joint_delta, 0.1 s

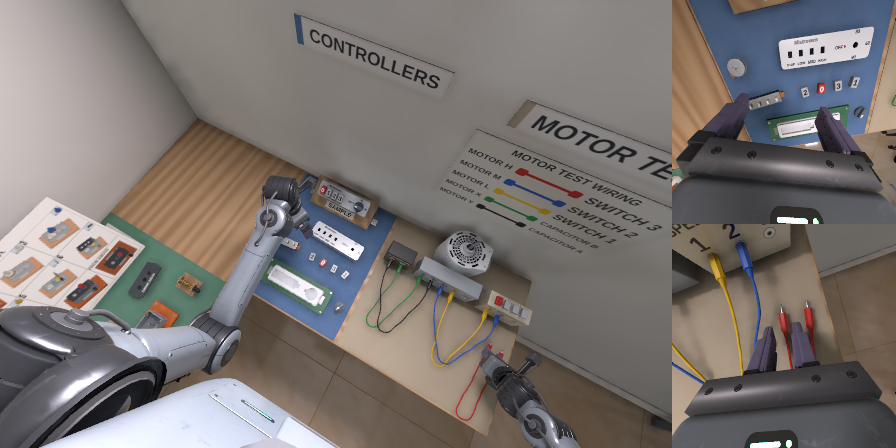R joints 7 62 -63 88 -6 -28 -92, 363 -436 44, 43 -7 -90, -16 -99 0, 25. L joints -2 -1 4 103 14 -99 141, 421 274 180, 3 -6 -100, -37 -93 4, 94. Torso joints 654. Base. Camera 209 26 959, 32 17 -93, 47 -88 0

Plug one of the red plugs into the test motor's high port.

R518465499444478519490500 B500500500
